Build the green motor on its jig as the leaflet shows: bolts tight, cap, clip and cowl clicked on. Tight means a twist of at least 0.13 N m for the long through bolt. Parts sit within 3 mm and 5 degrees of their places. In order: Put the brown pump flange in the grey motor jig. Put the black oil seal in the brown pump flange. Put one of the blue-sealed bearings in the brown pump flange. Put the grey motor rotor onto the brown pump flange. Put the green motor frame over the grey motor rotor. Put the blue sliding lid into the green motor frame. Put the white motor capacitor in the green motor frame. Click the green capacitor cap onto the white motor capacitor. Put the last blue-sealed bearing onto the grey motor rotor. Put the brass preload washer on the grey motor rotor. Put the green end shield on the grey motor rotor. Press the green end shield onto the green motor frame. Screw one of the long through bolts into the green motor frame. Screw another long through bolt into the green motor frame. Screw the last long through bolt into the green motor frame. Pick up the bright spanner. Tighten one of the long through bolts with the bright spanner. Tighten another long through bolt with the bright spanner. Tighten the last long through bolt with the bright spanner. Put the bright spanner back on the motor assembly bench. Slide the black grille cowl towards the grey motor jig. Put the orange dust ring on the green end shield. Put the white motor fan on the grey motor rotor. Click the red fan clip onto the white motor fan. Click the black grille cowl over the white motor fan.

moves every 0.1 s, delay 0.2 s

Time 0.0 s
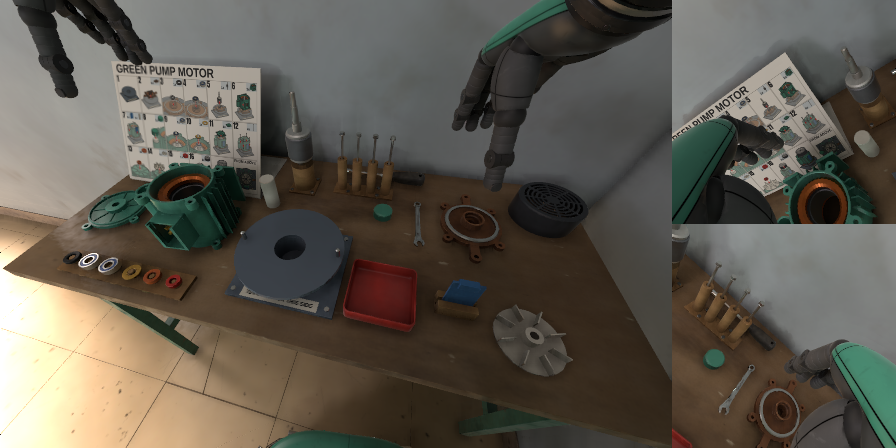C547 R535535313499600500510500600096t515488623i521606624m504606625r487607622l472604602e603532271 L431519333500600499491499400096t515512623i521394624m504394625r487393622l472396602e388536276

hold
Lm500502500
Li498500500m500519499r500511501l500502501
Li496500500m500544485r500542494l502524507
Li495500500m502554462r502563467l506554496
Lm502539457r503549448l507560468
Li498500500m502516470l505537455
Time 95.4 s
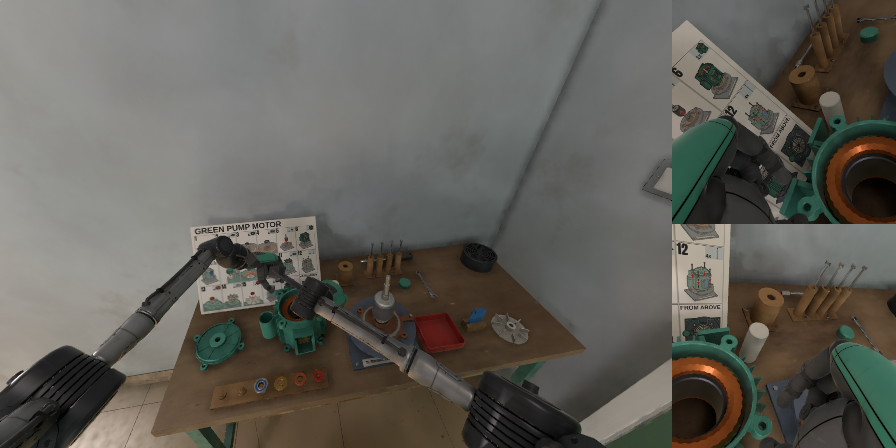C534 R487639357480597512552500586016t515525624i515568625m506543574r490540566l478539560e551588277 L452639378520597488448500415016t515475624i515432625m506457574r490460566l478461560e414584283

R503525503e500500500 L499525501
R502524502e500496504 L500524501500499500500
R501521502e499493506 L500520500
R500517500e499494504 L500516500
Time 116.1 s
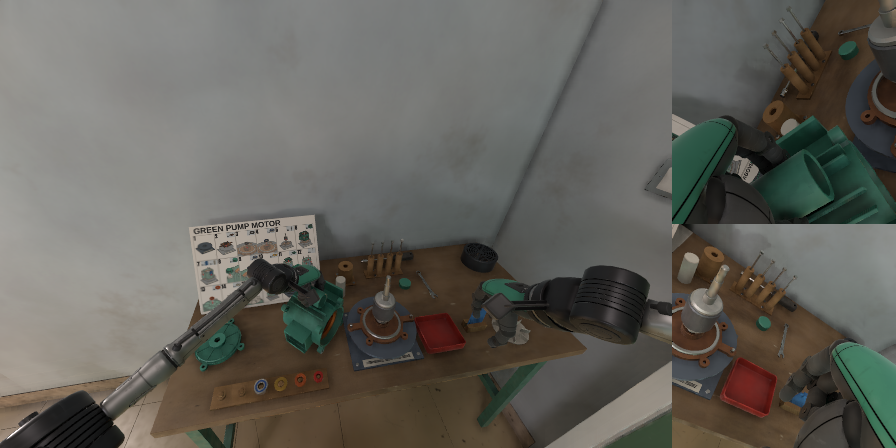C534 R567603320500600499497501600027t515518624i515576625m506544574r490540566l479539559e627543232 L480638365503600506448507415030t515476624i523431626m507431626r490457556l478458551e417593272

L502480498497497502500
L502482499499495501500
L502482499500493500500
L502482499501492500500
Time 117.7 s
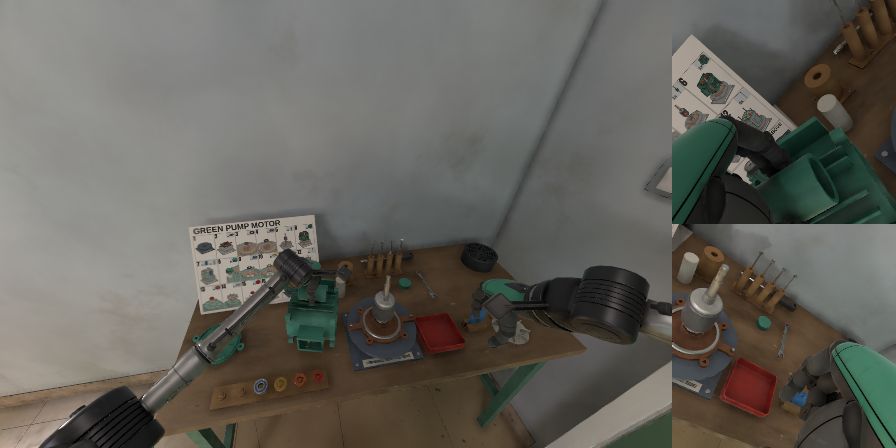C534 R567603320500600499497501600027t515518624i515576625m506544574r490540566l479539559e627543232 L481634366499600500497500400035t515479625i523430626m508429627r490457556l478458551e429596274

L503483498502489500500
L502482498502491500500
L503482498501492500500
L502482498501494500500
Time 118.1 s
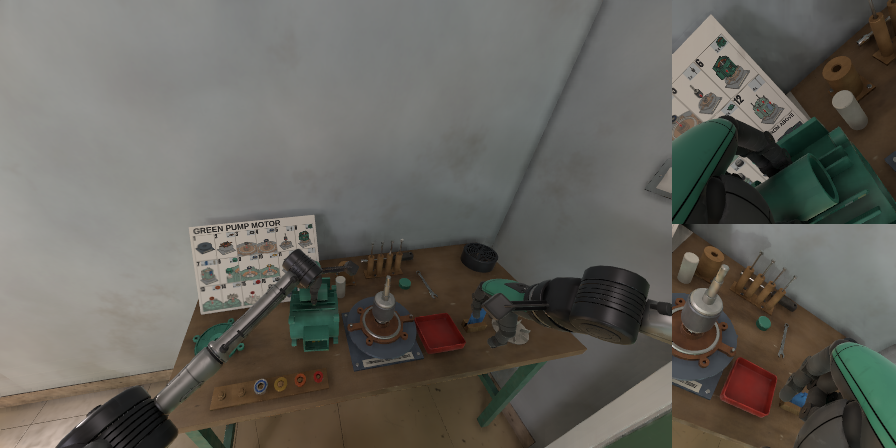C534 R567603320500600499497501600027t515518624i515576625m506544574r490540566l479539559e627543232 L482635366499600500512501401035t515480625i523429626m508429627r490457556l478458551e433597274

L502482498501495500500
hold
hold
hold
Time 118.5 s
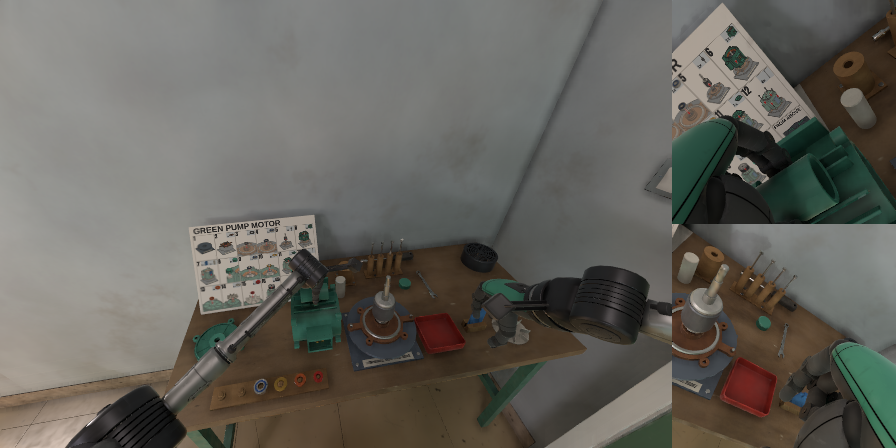C534 R567603320500600499497501600027t515518624i515576625m506544574r490540566l479539559e627543232 L482635366498600500519500402035t515480625i523429626m508429627r490457556l478458551e434597274

L501482499502500500500
L501483499
L501485499
L502487498
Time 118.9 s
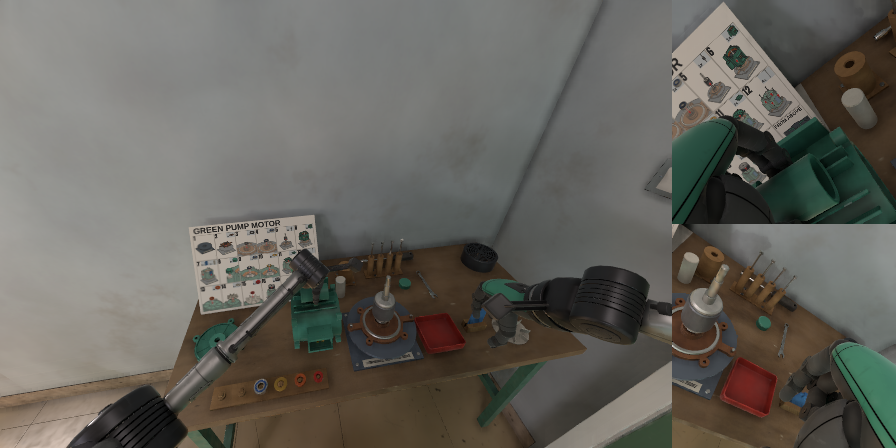C534 R567603320500600499497501600027t515518624i515576625m506544574r490540566l479539559e627543232 L482635366498600500520501402035t515480625i523429626m508429627r490457556l478458551e435597274

L502488498
L502489498
L501489498
L501489498
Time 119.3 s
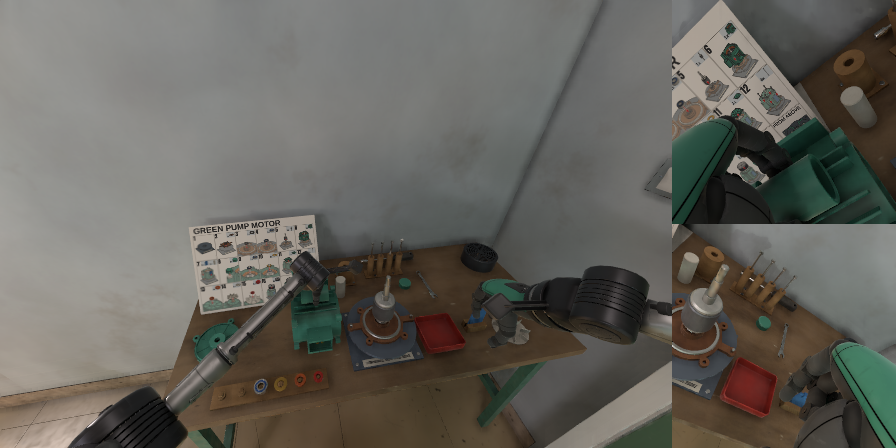C534 R567603320500600499497501600027t515518624i515576625m506544574r490540566l479539559e627543232 L482637366498600500520501402035t515480625i523429626m508429627r490457556l478458551e435597274

L501488498
L502488499
L502489499
L502491498
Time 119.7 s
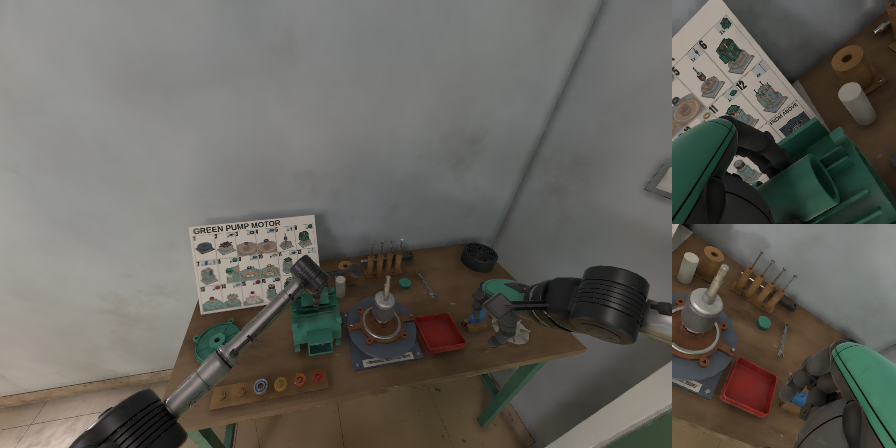C534 R567603320500600499497501600027t515518624i515576625m506544574r490540566l479539559e627543232 L482639366498600500520501402036t515480625i523429626m508429627r490457556l478458551e435598274

L502493498
L502495498
L503497498
L503499497
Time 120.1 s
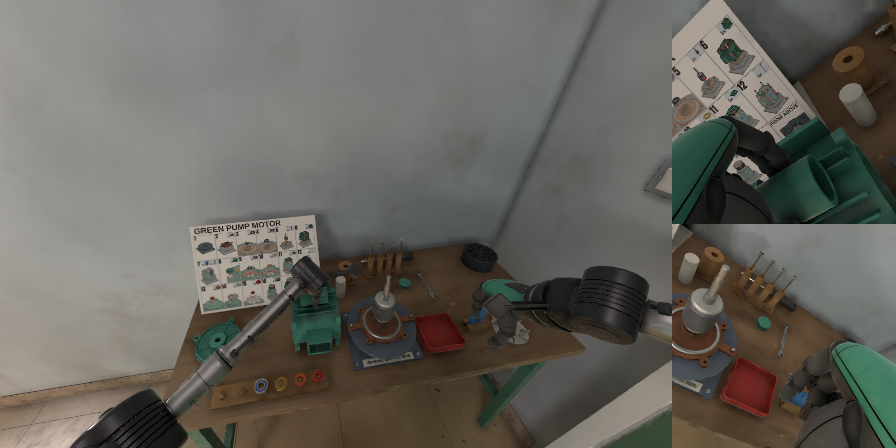C534 R567603320500600499497501600027t515518624i515576625m506544574r490540566l479539559e627544233 L482639367498600501520502402035t513479625i523429626m508429627r490457556l478458551e435598274

L503502497
L503504497
L501488499500500500500
hold
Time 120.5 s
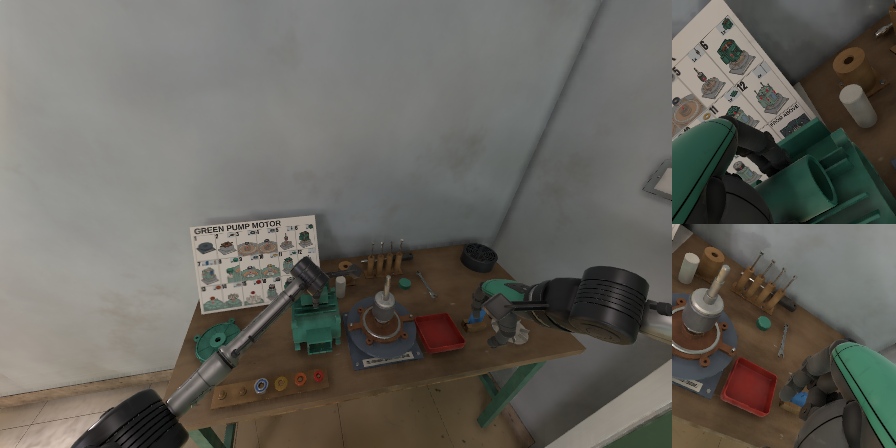C534 R567603320500600500497500600027t515518624i515576625m506544574r490540566l479539559e627544234 L482639368499600502520502402035t512479625i523430626m507429627r490457556l478458551e436598275

hold
hold
hold
hold
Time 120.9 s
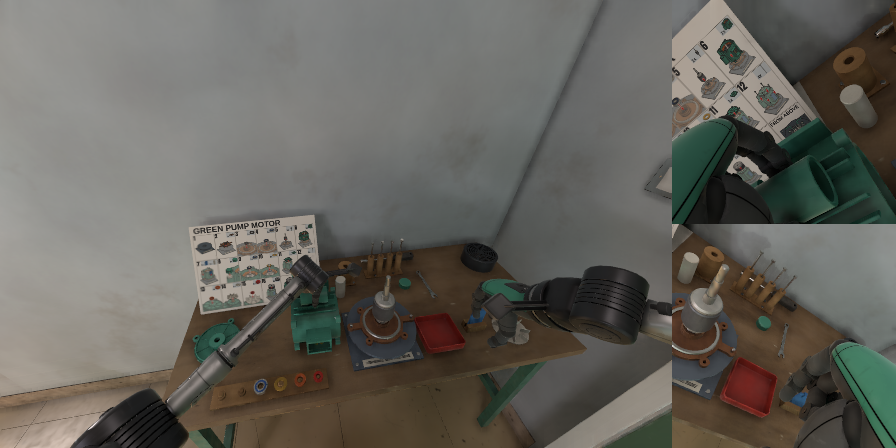C534 R567603320500600499497501600027t515518624i515576625m506544574r490540566l479539559e627543232 L482639367499600501520501402035t513480625i523430626m508429627r490457556l478458551e435598274

L501491498
L501492499
L501494498
L501496498
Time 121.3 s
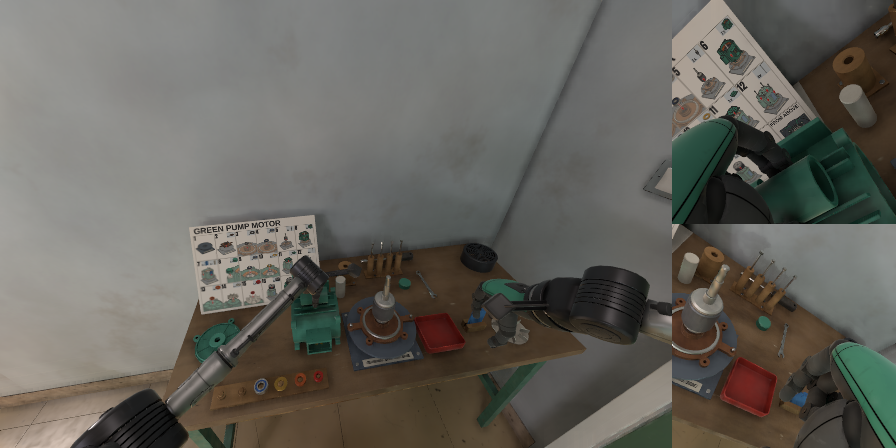C534 R567603320500600499497501600027t515518624i515576625m506544574r490540566l479539559e627544233 L482639367499600501520502402035t513480625i523430626m508429627r490457556l478458551e435598274

L501497497
L501499498
hold
hold
hold
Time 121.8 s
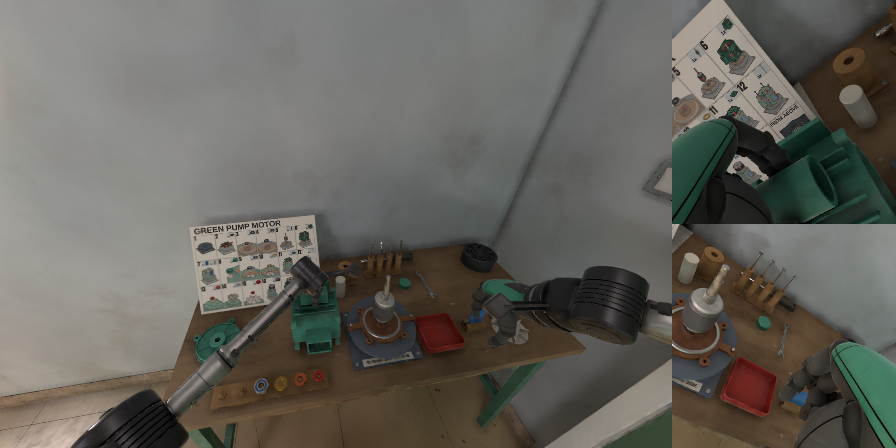C534 R567603320500600500497500600027t515518624i515576625m506544574r490540566l479539559e627544233 L482639368499600502520502402035t513479625i523430626m508429627r490457556l478458551e435598275

L500488499
hold
hold
L501489499
hold
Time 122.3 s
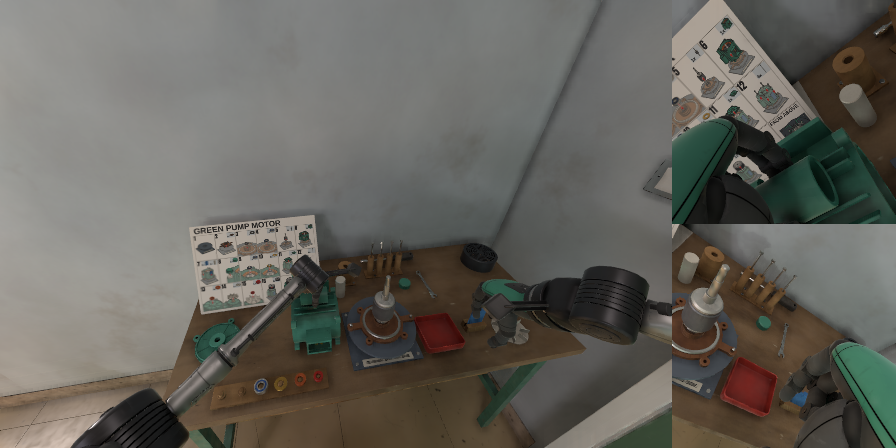C534 R567603320500600499497501600027t515518624i515576625m506544574r490540566l479539559e627543233 L481639367499600501520501402035t513480625i523430626m508429627r490457556l478458551e435598274

hold
L500486497500500500500
hold
L500487499501500500500
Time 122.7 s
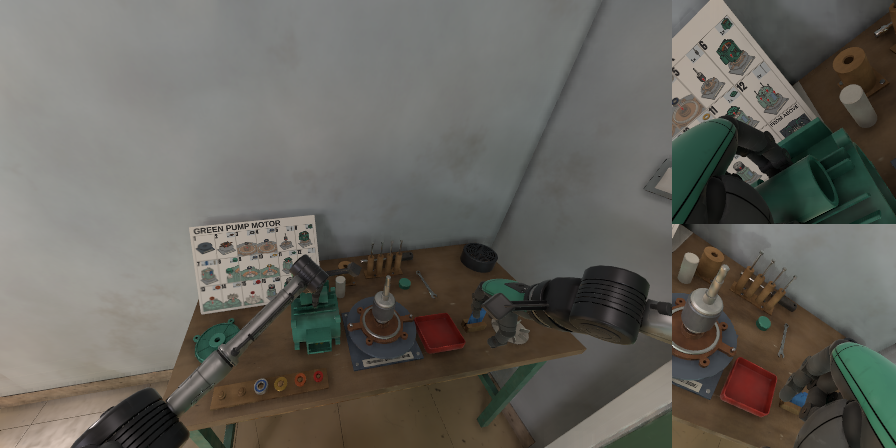C534 R567603320500600499497501600027t515518624i515576625m506544574r490540566l479539559e627544233 L482639367499600501520501402035t513480625i523430626m508429627r490457556l478458551e435598274

hold
hold
hold
hold
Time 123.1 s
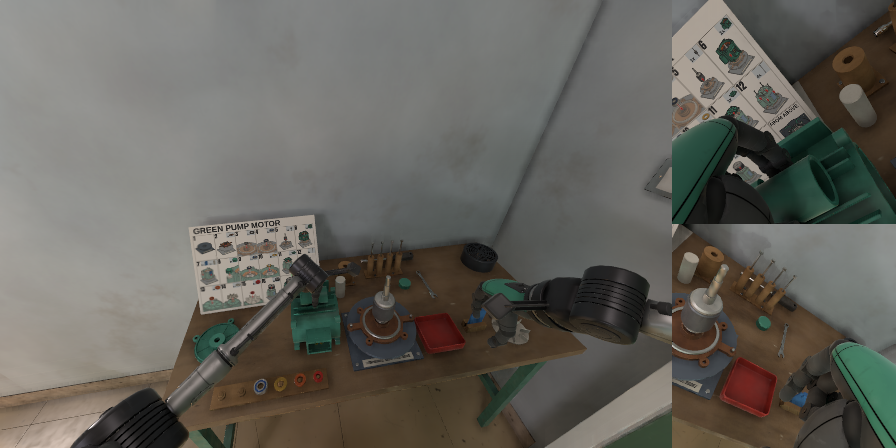C534 R567603320500600499497501600027t515518624i515576625m506544574r490540566l479539559e627543232 L481639367499600500520501402035t513480625i523430626m508429627r490457556l478458551e435598274

L500487497
hold
hold
hold
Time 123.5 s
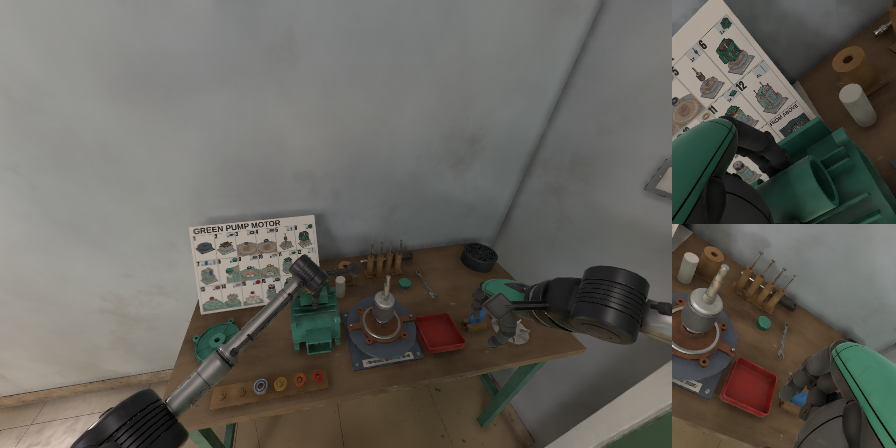C534 R567603320500600499497501600027t515518624i515576625m506544574r490540566l479539559e627543232 L481639367499600500520501402035t513480625i523430626m508429627r490457556l478458551e435598274

L500487498500500500500
L500498499t503475493i499513496m498513495
Lt499500500i500501500m500501500
Lt500501500i500499500m500499500
Lt500501500i500499500m500499500
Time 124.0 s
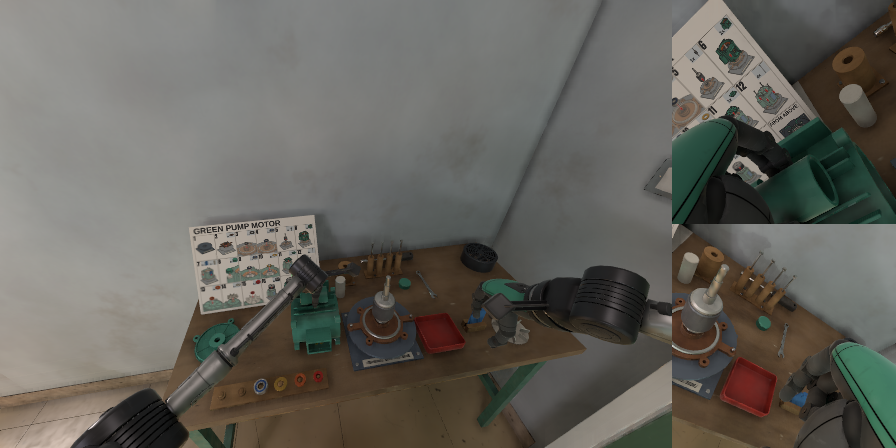C534 R567603320500600499497501600027t515518624i515576625m506544574r490540566l479539559e626544233 L481639368499600501520501402036t513480625i524429626m507428627r490457556l478458551e435598274

Lt501500500i500498500m500498500
Lt501501499i500498499m500498499
Lt501505499i499493499m500494498r500501502l501502502
Lt501508499i499487499m499489498r500502506l500501503
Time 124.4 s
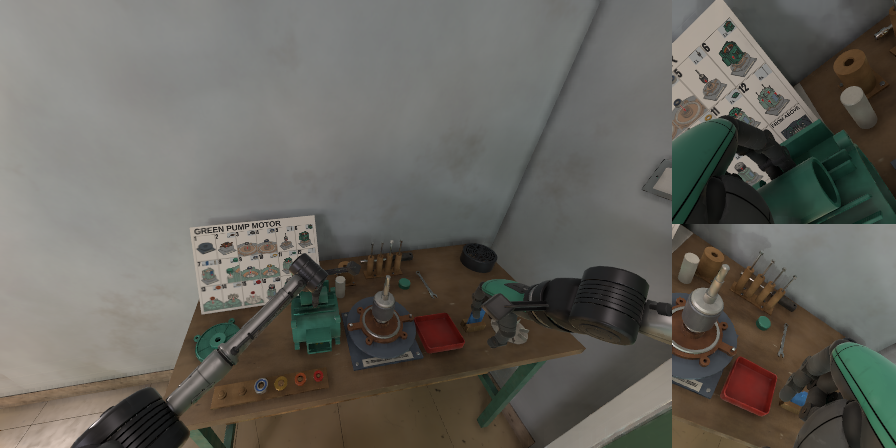C534 R567603320500600500497500600027t515518624i515576625m506544574r490540566l479539559e626544234 L481638368499600501520501402043t513483625i524426626m508425627r490457556l478458551e435598275

Lt501509500i500487500m499488499r500501505l501502506
Li501494500l500500504
Lt501502500m499498500r500500502l500500502
Lr500500502l500500502
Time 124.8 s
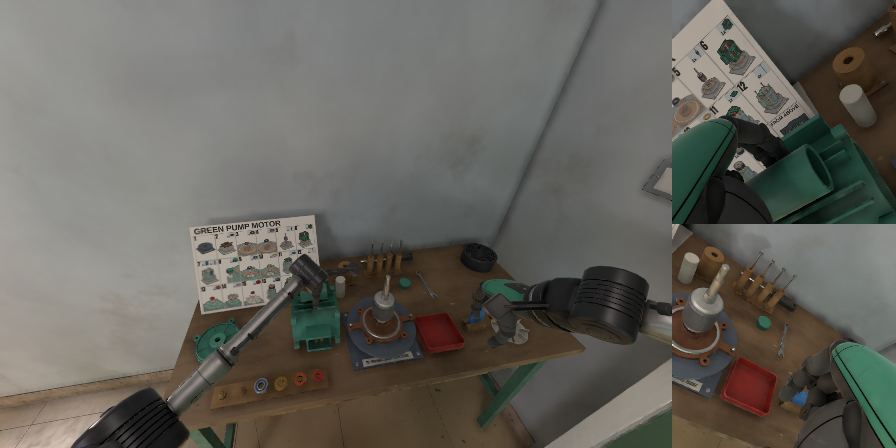C534 R567603320500600500497500600027t515518624i515576625m506544574r490540566l479539559e626544234 L481639368499600501520501402067t515493624i524411625m507410625r490459562l478460556e435598275

Li500503500m499502500r500500502
Lr500500502
Li500504500m499503499l501500501
Lr500500501
Lm500503500r500501501
Li500503500l500501501
Lr500501501
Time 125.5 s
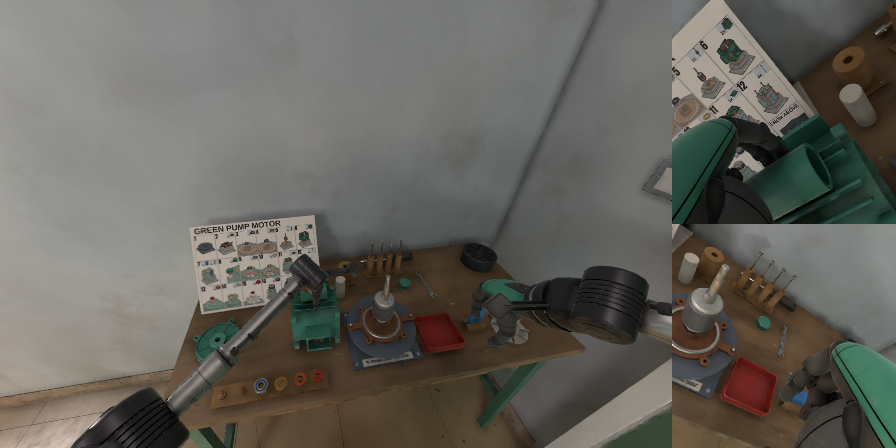C534 R567603320500600500497500600027t515518624i515576625m506544574r490540566l479539559e626544234 L481639368499600501520501402065t515492624i524413625m506412625r490459565l479460559e435598275

L502503501500500503500
L505507504499501507500e507493511
L509507505496502511500e510487520
L510503506494503514500i499501500e516484524
L510501504493503516500e522485521
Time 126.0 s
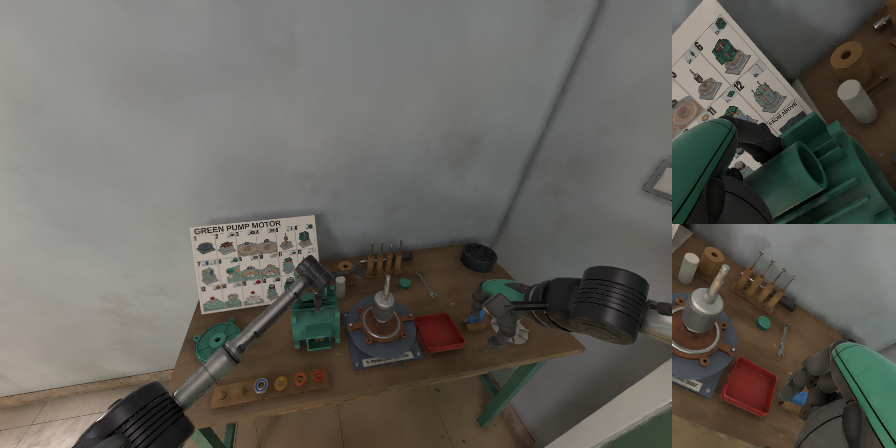C534 R567603320500600500497500600027t515518624i515576625m506544574r490540566l479539559e627544234 L483641369490600498518500402064t515492624i524414625m506413625r490460566l478461560e438595279

L509499504494503516500
L508499503495502514500i500499500
L507500503495502511500
L506501502496502509500
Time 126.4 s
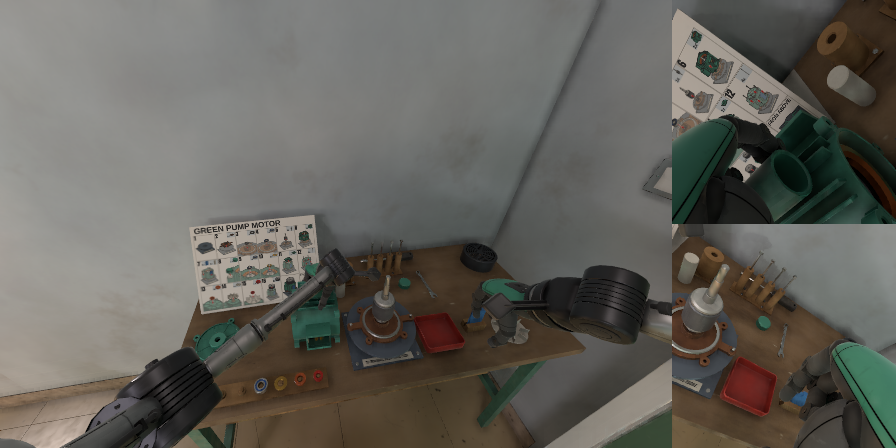C534 R567603320500600500497500600027t515518624i515576625m506544574r490540566l479539559e626544234 L485641370470595490515495401063t515492624i523415625m506414625r490460566l478461560e447589287

L505500502497501507500
L503500501499501505500
hold
hold
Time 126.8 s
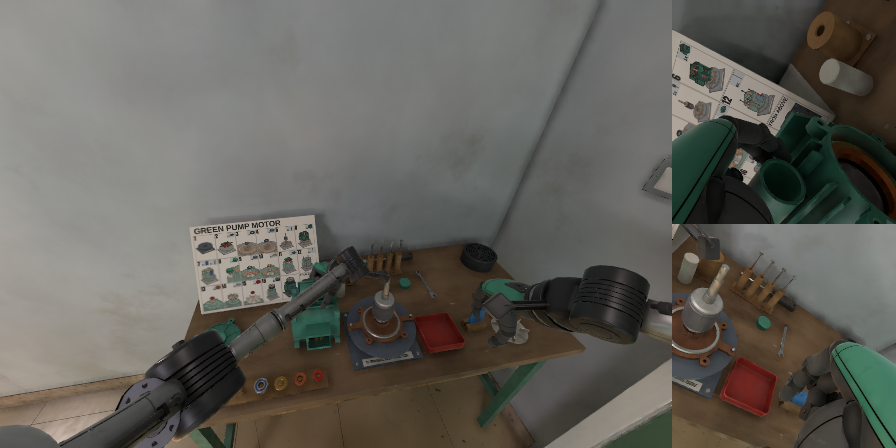C534 R567603320500600500497500600027t515518624i515576625m506544574r490540566l479539559e626544234 L487641371460590486514492401063t515492624i523414625m506414625r490460566l478461560e453585290

hold
hold
hold
L500501500
hold
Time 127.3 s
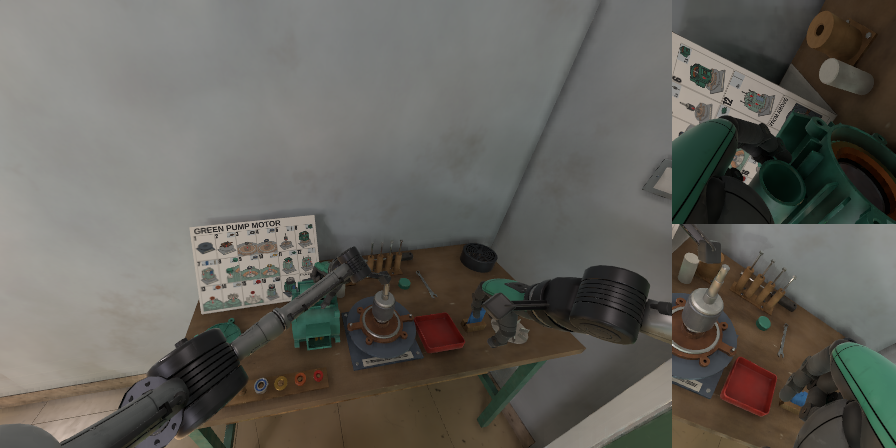C534 R567603320500600500497500600027t515518624i515576625m506544574r490540566l479539559e626544234 L487641371459590487514492401063t515492624i523414625m506414625r490460566l478461560e453585290

hold
hold
L498500500
L497500501
hold
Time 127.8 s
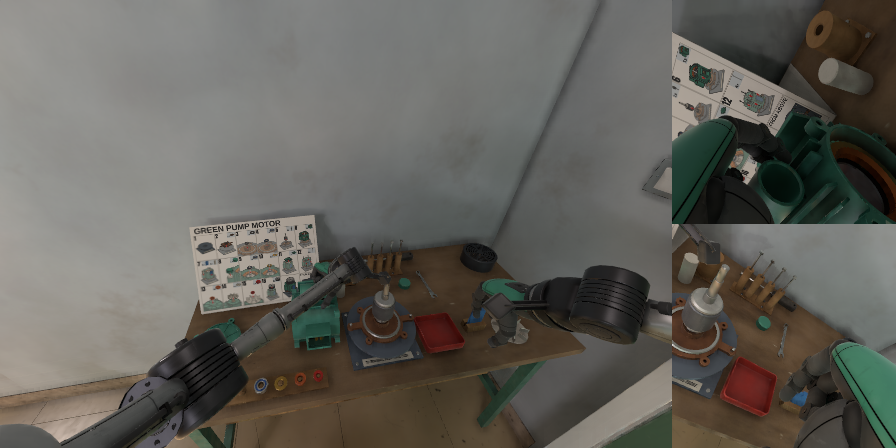C534 R567603320500600500497500600027t515518624i515576625m506544574r490540566l479539559e626544234 L487642371459590487514492401063t515492624i523414625m506414625r490460566l478461560e453586290

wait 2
Lt500494500i501505500m500505500
hold
Lt500495500i500505500m500505500
Lt500495500i500505500m500505500
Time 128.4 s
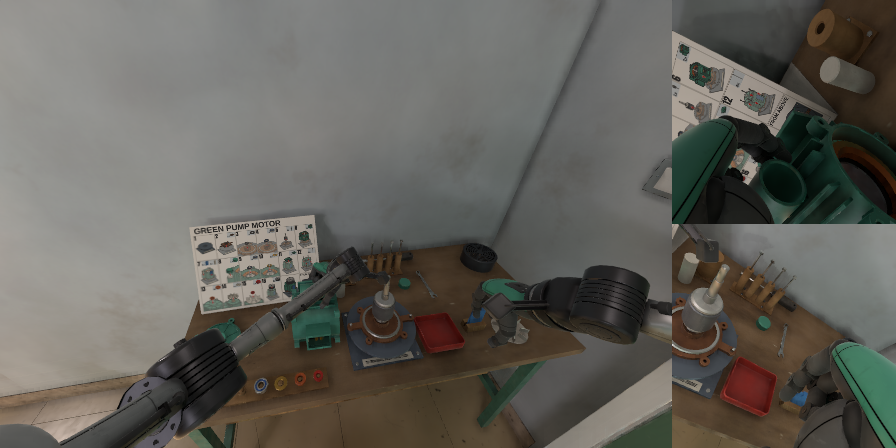C534 R567603320500600500497500600027t515518624i515576625m506544574r490540566l479539559e626544234 L486642371459590487514492401058t515490624i524417625m506416625r490460566l478461560e453586290

Li500505500m500505500
Lt500496500i500505500m500505500
Lt500496500i500505500m501500500
Lt500496500i500505500
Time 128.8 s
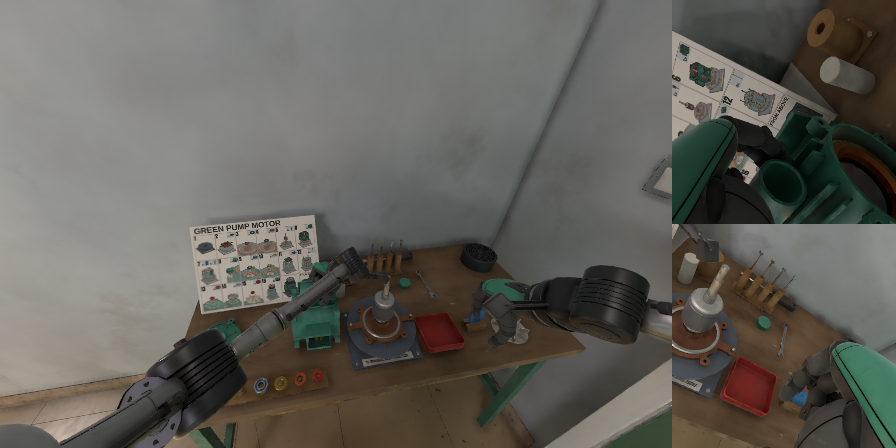C534 R567603320500600500497500600027t515518624i515576625m506544574r490540566l479539559e626544234 L486642371459590487514492401046t515484624i524423625m506422625r490460566l478461560e453586290

Lt500497500i500505500m500499500
Lt499497500i500499500
Lt499497500i500499500
Lt500496500
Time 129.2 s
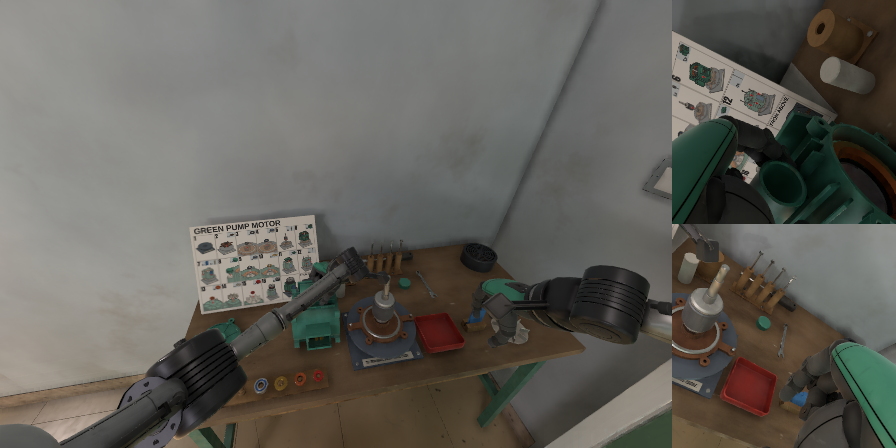C534 R567603320500600500497500600027t515518624i515576625m506544574r490540566l479539559e626544233 L486642371459590487514492401041t516480624i524427626m506421625r490460566l478461560e453586290

hold
Lt500497500
Lt500497500
Lt500497500
Lt500497500
Lt500497500
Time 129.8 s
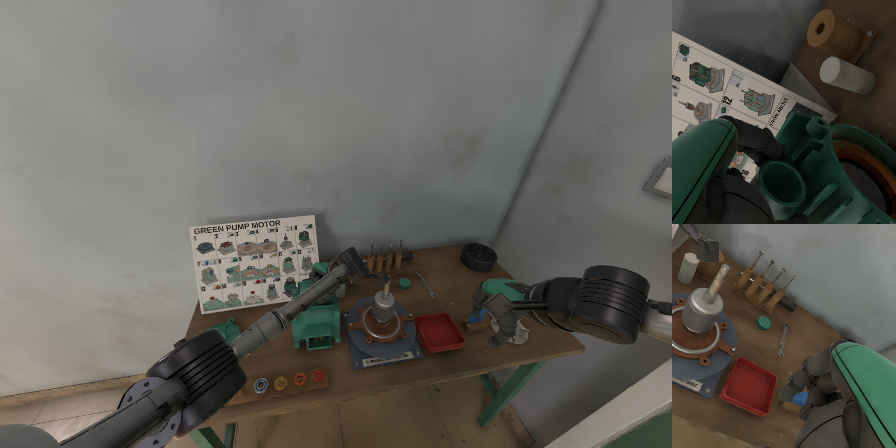C534 R567603320500600500497500600027t515518624i515576625m506544574r490540566l479539559e626544234 L486642371459590487514492401035t515473624i524425626m506421626r490460566l478461560e453586290

Lt500497500
Lt500502500m500501500
Lt501486496i499509498m500509498r500500499l501500499
Lt503473490i498516497m500515496r500500497l501500497
Lt502475491i498514497m500513496
Lt502473489i498514497m499514496r500500497l501500497
Lt502472489i499514497r500500497l501499497
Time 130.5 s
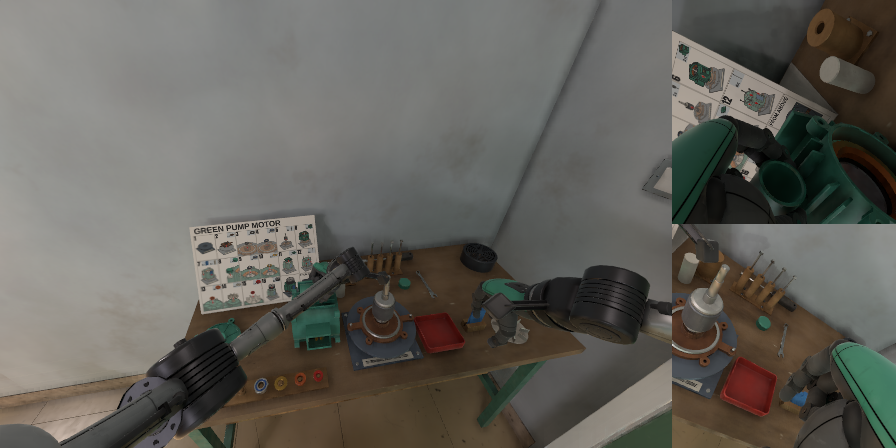C534 R567603320500600500497500600027t515518624i515576625m506544574r490540566l479539559e626544233 L486642371459590487514492401029t516470624i524428625m506424625r490460565l479461559e453586290

Lt503470487i499516496m499516495
Lr500500497l500500498
Lt503469487i498517496r500499497l500500498
Lt503468486m500517495l500500498
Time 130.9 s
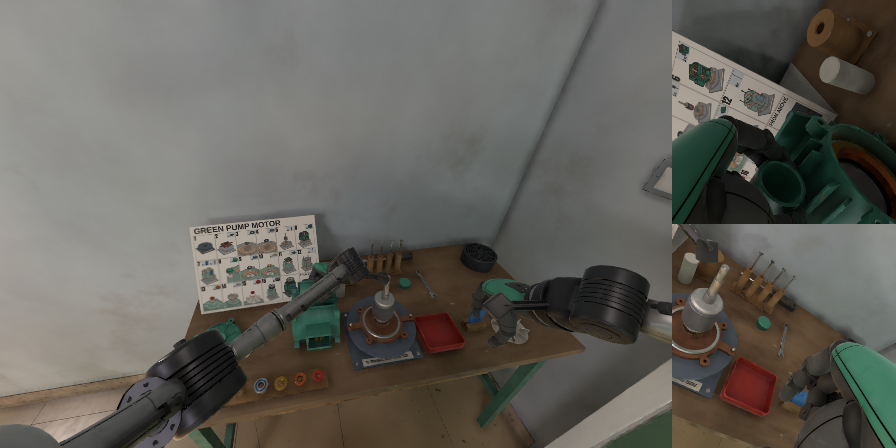C534 R567603320500600500497500600027t515518624i515576625m506544574r490540566l479539559e626544233 L486642371459590487514492401028t516469624i524429625m506424625r490460560l479460554e453586289

L500498500i498518495r500499498l500499498
L500497500t503467485r500499498
Lt503466484m499518494l500499499
Lt503465484i498518495r500499499l500499499
Lt504462481i498521494m499520493r500499499
Lt504461480m499521493r500498499
Ll500499500
hold
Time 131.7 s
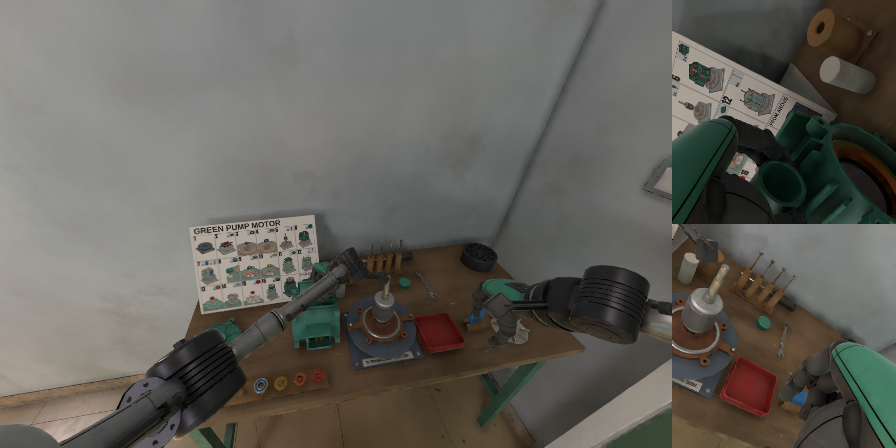C534 R567603320500600500497500600027t515518624i515576625m506544574r490540566l479539559e626544233 L486642371459590487514492401027t516469624i524429625m507424625r490457556l478459551e453586289

hold
hold
hold
L501497499499500500500
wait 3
L501497498501500500500
L502495496502500500500
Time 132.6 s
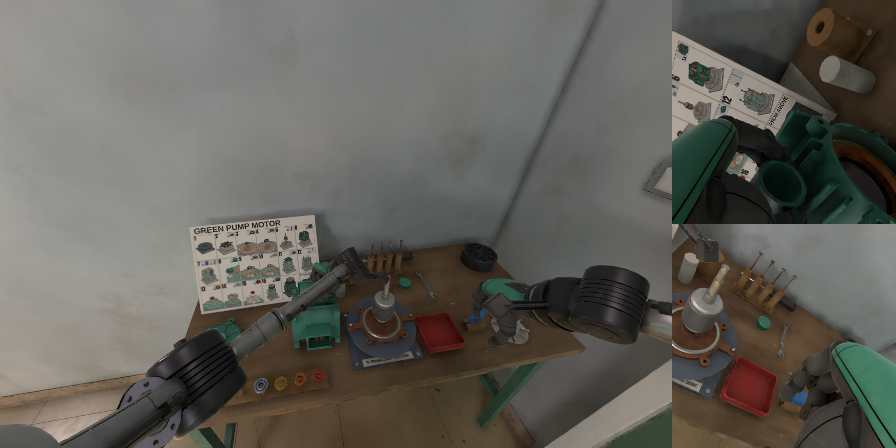C534 R567603320500600500497500600027t515518624i515576625m506544574r490540566l479539559e627544233 L486642371459590487514492401027t516469624i524429625m507424625r490457556l478458551e453586289

L502494494504500500500
L502492492505500500500
L501491491505500499500
L500489491505500498500
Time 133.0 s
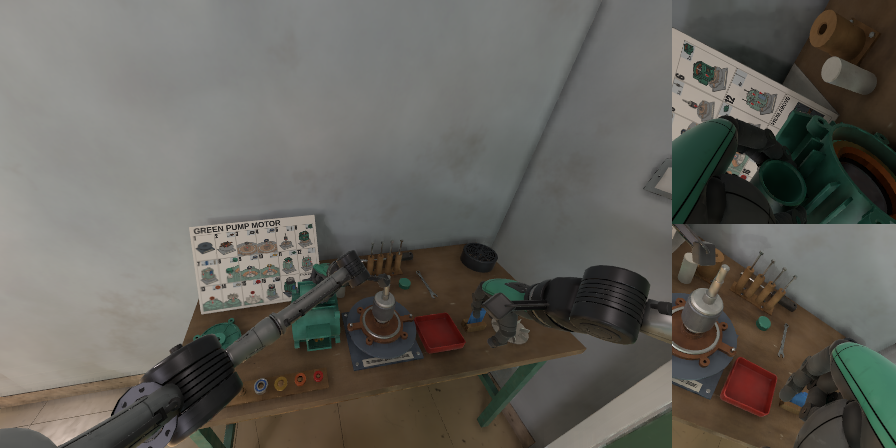C534 R567603320500600499497501600027t515518624i515576625m506544574r490540566l479539559e627543233 L486642369459591491514496401027t516469624i525429625m507424625r490457556l478458551e451588287

L497488492505500497500
L494487493505499496500
L490485494504499494500
L489477494504499492500
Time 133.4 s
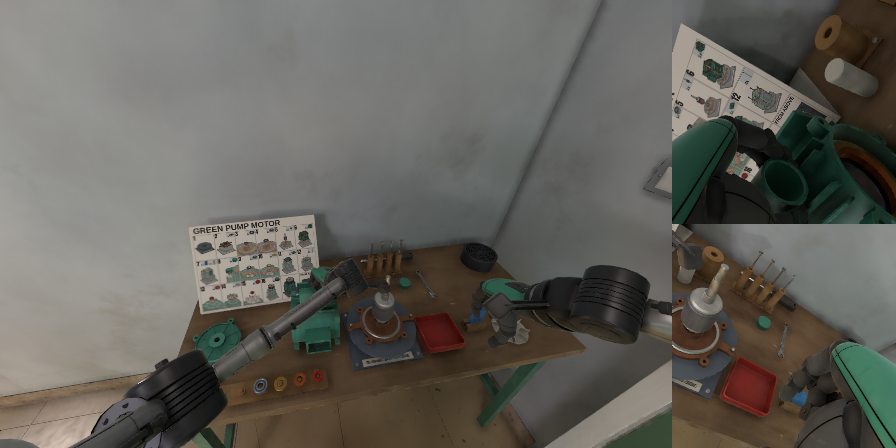C534 R567603320500600499497501600027t515518624i515576625m506544574r490540566l479539559e626543233 L485641366462593496514502401027t517469624i525429625m507424625r490457556l478458551e445592283

L486476495503499491500
L485477497503500490500
L486479497503500490500
L486480497503500490500e476501491
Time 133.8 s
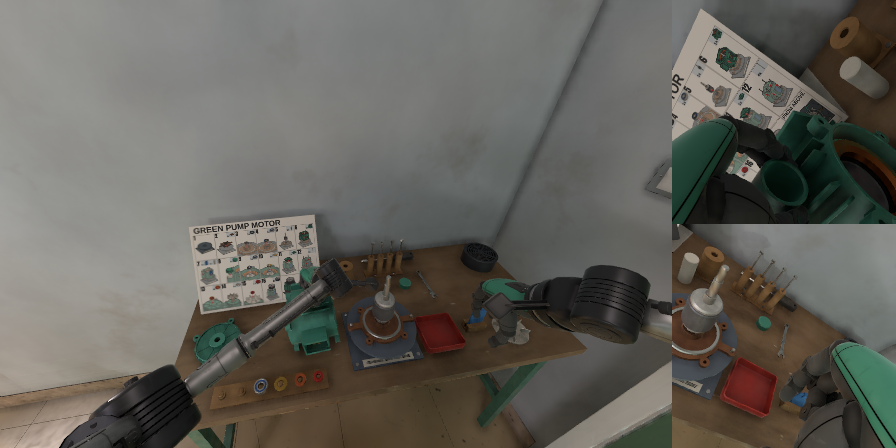C534 R567603320500600499497501600027t515518624i515576625m506544574r490540566l479539559e627543232 L481638364472596498515503401028t517469624i525429625m507424626r490457556l478458551e439594280

L486481496503500490500e476501490
L484478496503500490500e476501489
L484479496503500489500e477501488
L484480496503500490500e478500488
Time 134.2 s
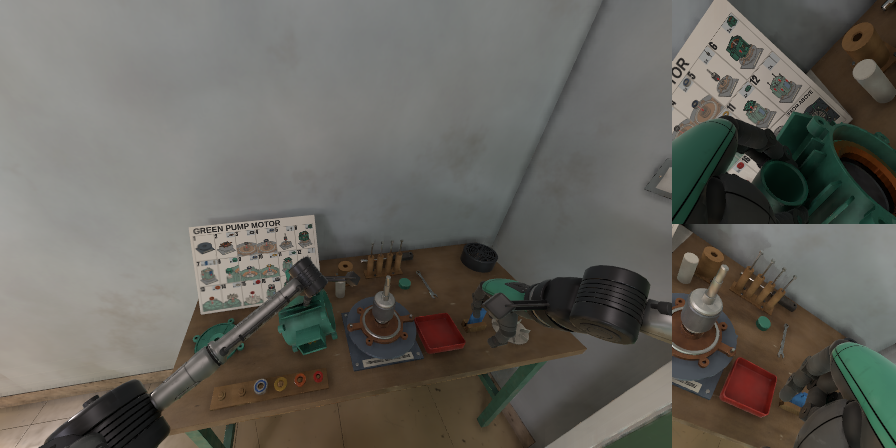C534 R567603320500600499497501600027t515518624i515576625m506544574r490540566l479539559e627543232 L473637363486599500515502401028t517470624i525428625m507424626r490457556l478458551e427596274

L487482496503500492500e481499490
L492482497503500493500e486499493
L498482498e492499496
Le496498499
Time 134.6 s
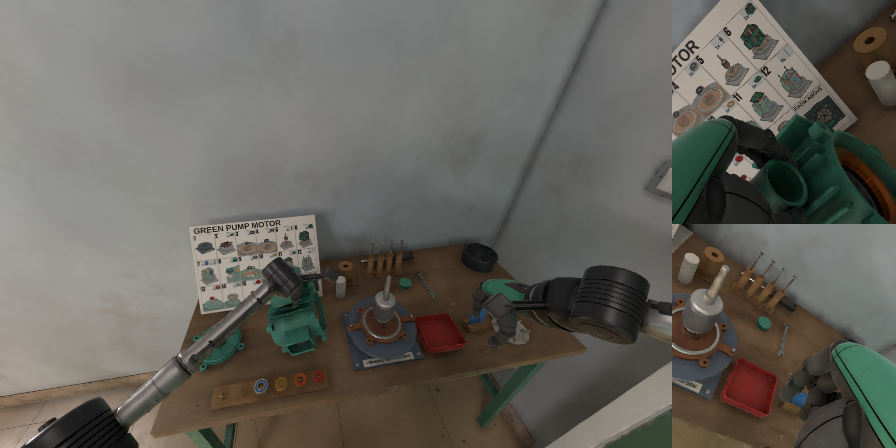C534 R568603320500600499497501600027t515518624i515576625m506544574r490540566l479539559e627543232 L469636362497600502516502401028t516470624i525428626m506425626r490457556l478458551e422596270

Le498498501
hold
hold
hold
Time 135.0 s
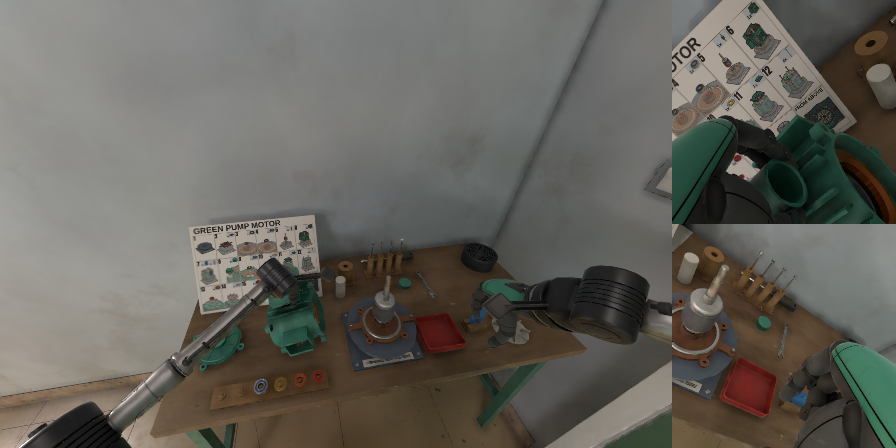C534 R567603320500600499497501600027t515518624i515576625m506544574r490540566l479539559e627543232 L468636362499600502516502401028t515470624i525428626m506424626r490457556l478458551e420596269

L503483499
L506483499
L510483500
L513482501
